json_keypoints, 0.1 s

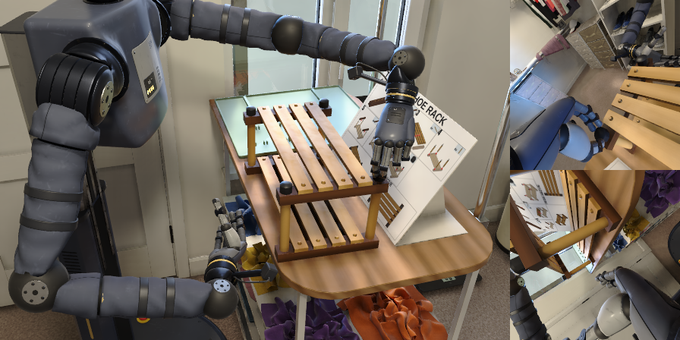R 290 -99 128, -30 77 56, 24 63 -74, 96, tips 15 -12 123, 21 106 124, 4 106 125, -13 107 122, -28 104 102. L 611 -27 215, 0 0 -100, 20 98 0, 18, tips 13 -31 125, 24 -64 126, 6 -64 126, -10 -41 66, -21 -39 60. Base. Camera 461 -967 806, -10 83 -55, 99 12 -1
{"right": {"points": [325.9, -191.9, 60.9, 276.1, -136.0, 171.2, 304.2, -62.8, 85.7], "thumb": [15.0, -12.1, 123.0], "index": [21.1, 105.7, 124.2], "middle": [4.0, 106.4, 125.3], "ring": [-12.5, 106.7, 121.6], "little": [-28.2, 104.4, 102.2]}, "left": {"points": [611.0, -27.9, 334.5, 614.8, -8.7, 214.6, 607.1, -46.1, 214.5], "thumb": [13.4, -30.8, 124.6], "index": [23.9, -64.2, 125.8], "middle": [6.4, -63.6, 125.5], "ring": [-9.6, -40.5, 65.8], "little": [-21.5, -39.2, 59.5]}, "base": [0.0, 0.0, 0.000]}

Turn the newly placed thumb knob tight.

{"right": {"points": [326.3, -191.6, 60.9, 276.5, -135.7, 171.2, 304.5, -62.5, 85.7], "thumb": [14.9, -12.0, 123.1], "index": [21.1, 105.6, 124.3], "middle": [3.9, 106.3, 125.3], "ring": [-12.6, 106.7, 121.6], "little": [-28.2, 104.3, 102.2]}, "left": {"points": [610.8, -27.2, 339.0, 614.8, -9.4, 219.1, 606.7, -44.5, 219.0], "thumb": [11.5, -32.1, 123.8], "index": [23.5, -62.7, 125.3], "middle": [6.4, -63.9, 125.9], "ring": [-9.7, -40.5, 65.3], "little": [-21.2, -39.0, 59.7]}}
